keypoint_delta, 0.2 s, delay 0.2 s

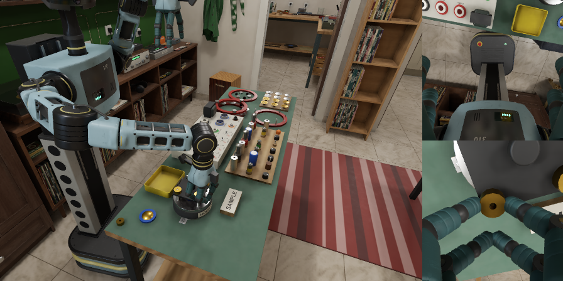R -11 575 536, 0 100 0, 61 0 79, 17, tips 19 -16 130, 19 17 131, -19 5 127, -19 -5 127. L -129 170 852, 0 100 0, -19 0 -98, 112, tips 19 66 131, 19 -66 131, -19 -66 131, -19 66 131. Base. Camera 680, 2 56 83, 100 -3 0

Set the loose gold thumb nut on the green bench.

R504500510521500505480500491t500513496i500480492m500491497r500509497 L500500500499500500499500500 B500500500
